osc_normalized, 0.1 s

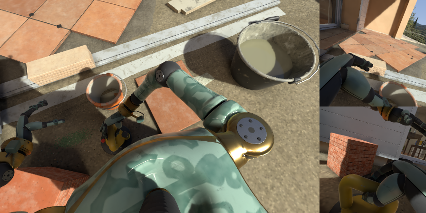R 285 114 130, -47 43 -77, 27 90 34, 21, tips 12 25 104, 18 59 105, 3 58 105. L 397 230 292, 36 -79 -49, -91 -40 -2, 81, tips 13 10 103, 18 -89 104, 3 -89 105. Camera 104 -22 738, 32 -16 -93, -44 -90 0

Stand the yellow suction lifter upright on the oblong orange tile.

[0.037, -0.137, 0.025, -0.009, -0.005, -0.071, 0.85, 0.000, 0.000, 0.000, 0.000, 0.000, 0.000, 0.000, 0.000, 0.000, 0.000, 0.000, 0.000, 0.000, 0.000, 0.000, -1.00, 0.000, 0.000, 0.000, 0.000, 0.000, 0.000, 0.000, 0.000, 0.000]
